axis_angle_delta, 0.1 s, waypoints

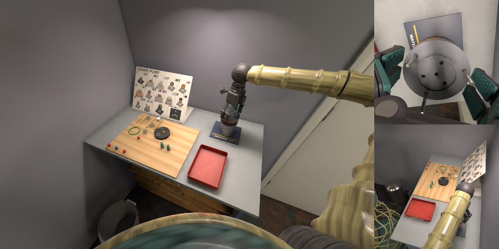R 674 -394 1026, -1 0 -100, 46 -89 0, 102. Base. Head -13 43. Camera 131 -20 1520, 71 -16 -68, -23 -97 0

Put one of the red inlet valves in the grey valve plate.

position: 0.0 0.0 4.0; rotation: -0.96 0.21 -0.18 0.5
base: 0.0 0.0 0.0
head: 0.8 -0.1
